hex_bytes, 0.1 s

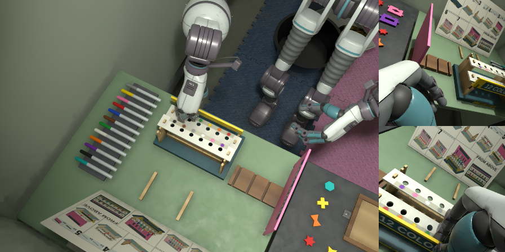R 10 1028 466, 8 99 13, -48 16 -86, 2, tips 22 45 153, 30 66 155, 6 67 154. L 336 1034 438, -71 52 47, 37 -30 88, 40, tips 21 -28 153, 30 -88 155, 6 -88 154. Camera 1147, -1 93 37, 100 1 0

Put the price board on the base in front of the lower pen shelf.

7FE81A7F9800800800FFF800800800800800800800800800800800800800800800A99800800800800800800800800800
